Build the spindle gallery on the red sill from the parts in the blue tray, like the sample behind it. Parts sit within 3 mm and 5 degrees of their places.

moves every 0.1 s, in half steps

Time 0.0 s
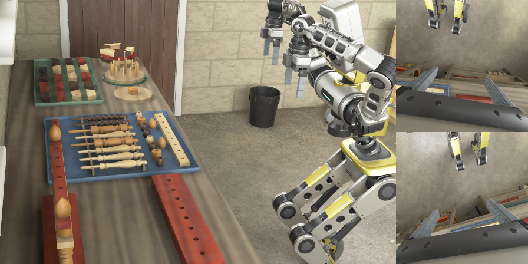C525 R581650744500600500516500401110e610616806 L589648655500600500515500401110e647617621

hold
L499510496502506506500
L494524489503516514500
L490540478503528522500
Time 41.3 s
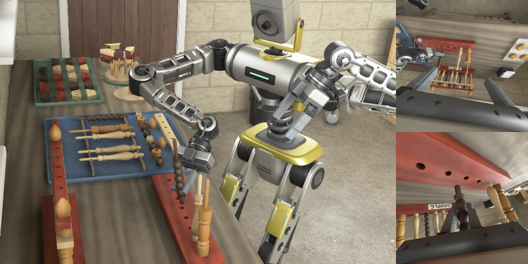C525 R501700570464561430587494451024e464646654 L561632547447585494511500401110e655616557

R554504386481486524500e567526413
R537520417485490518500e554526441
R518530454491494511500
R504524482
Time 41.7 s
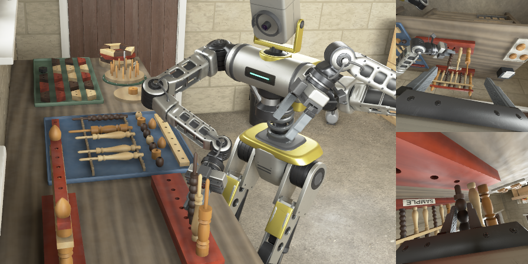C525 R509704555463550422590500457024e476651641 L561632547447585494511500401110e655616557

R501512496
R498504501
hold
hold
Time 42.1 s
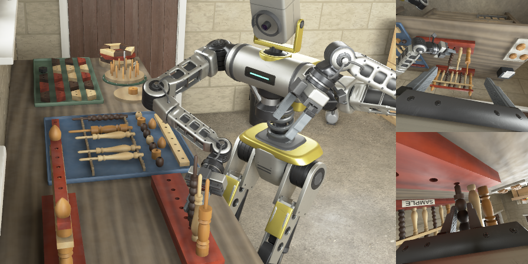C525 R508704554462550422590500457024e477652640 L561632547447585494511500401110e655616557

hold
hold
R497502499
R497504499
R497506499
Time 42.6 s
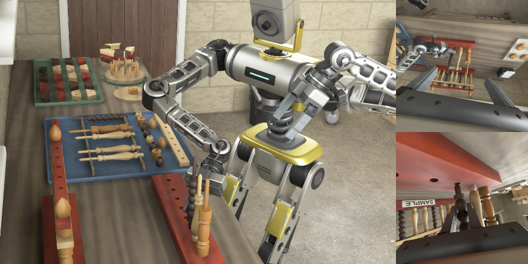C525 R508705554462550422590500457024e477653640 L561632547447585494511500401110e655616557

R500506500
R500510500
R500514500
R500518500
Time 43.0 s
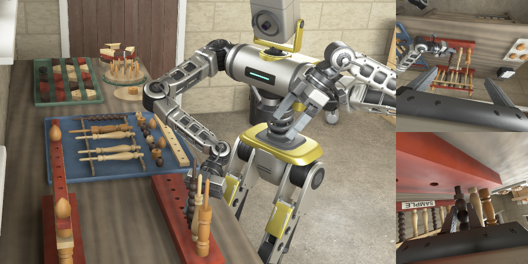C525 R508707554463550422590500457024e477654641 L561632547447585494511500401110e655616557

R498522501
R498522501
R498520501500500500500
R498514501
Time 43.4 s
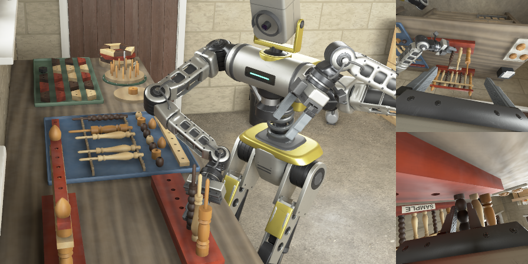C525 R508712554463550422590500457024e478657641 L561632547447585494511500401110e655616557

hold
hold
R498502501500502500514
hold
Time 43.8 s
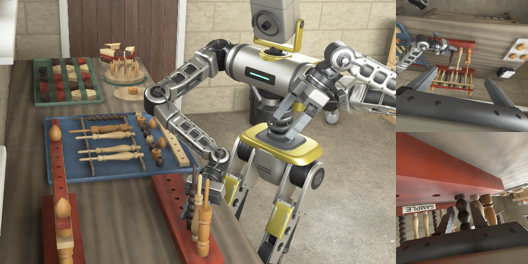C525 R508712554462550422590500456038e478657641 L561632547447585494511500401110e655616557

R502502499500500500500
R502500499
hold
hold
R508488516e494488500
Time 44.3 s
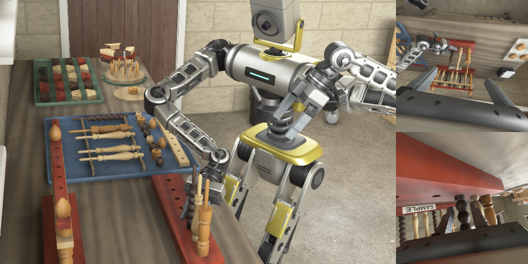C525 R508712554462550422590500456038e478657641 L561632547447585494511500401110e655616557

R514478535502500499500
R513474555505502496500
R501476571509506490500
R474486591518512479500e447478556
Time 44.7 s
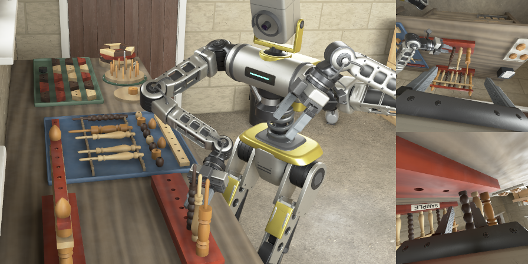C525 R510707565463554424589498455038e473655645 L561632547447585494511500401110e655616557

R448496607527518467500e434468580
R434502614531522462500e433466599
R432504615533522461500e439462610
R431506613535520460500
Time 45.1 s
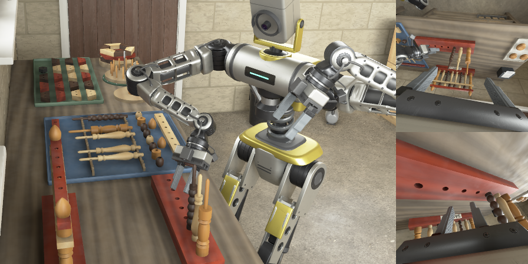C525 R498707589470577443580488442038e460648664 L561632547447585494511500401110e655616557

R431506613535520460503
R431506613535522460500
R434506614535522460503e487464621
R433504612535522460500e498466611
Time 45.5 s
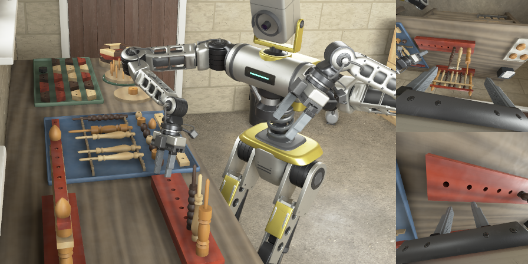C525 R482708616491595471564483425042e454638696 L561632547447585494511500401110e655616557

R433504612533522461500e507470601
R433504612533522461500
R433504612533520461500
R435502611533520461500
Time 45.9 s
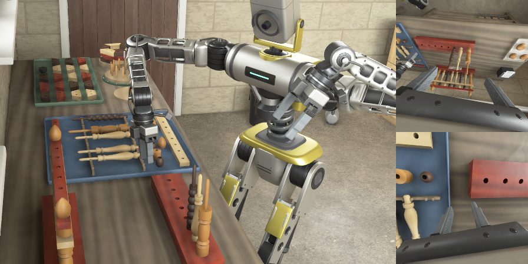C525 R469709636513599491549486414042e457636711 L561632547447585494511500401110e655616557

R437502611535520460500
R438502608533520461500
R440504601530520464500
R455514577525514474500
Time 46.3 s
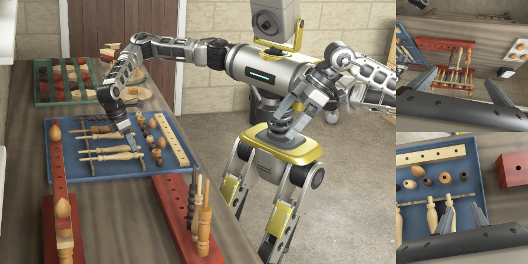C525 R456709659540591509532495406042e459636718 L561632547447585494511500401110e655616557

R472522548518508483500
R486516522
hold
hold
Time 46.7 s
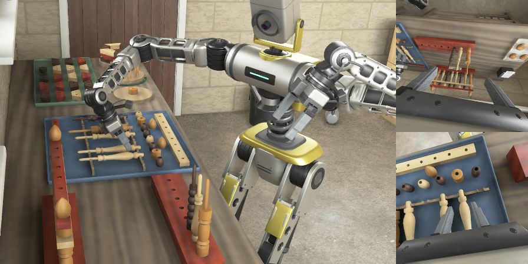C525 R452712666548587514529500404042e459638716 L561632547447585494511500401110e655616557

hold
R500500500500500500500
hold
R500500500
hold
R499504498
R501522497
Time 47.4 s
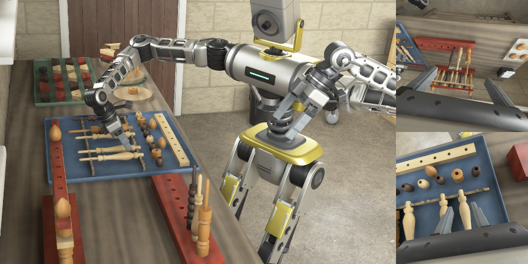C525 R452713665548587514529500404042e459638716 L561632547447585494511500401110e655616557

R501540497500502500500
R499550498e493508479
R500550500e496512482
R499536498e498512488
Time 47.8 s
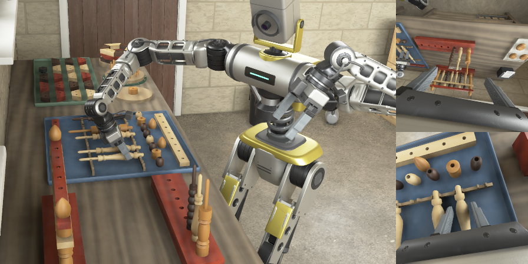C525 R452723665548587514528500404042e458640713 L561632547447585494511500401110e655616557

R500524500
hold
hold
R501500502
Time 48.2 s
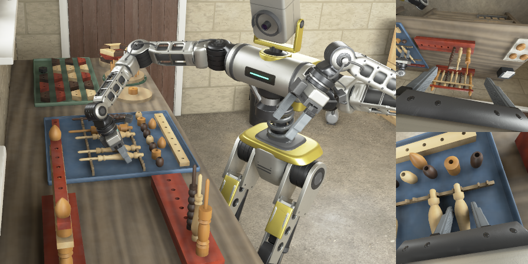C525 R452725665548587514528500404042e457641711 L561632547447585494511500401110e655616557

hold
hold
hold
R500500500500500500460
hold
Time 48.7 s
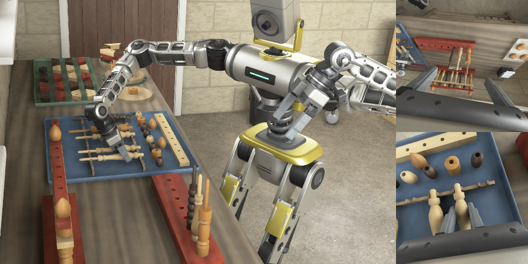C525 R452725665548587514528500404028e458641712 L561632547447585494511500401110e655616557

hold
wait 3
R500478500
R502456495499500503500
R511442471493496509500
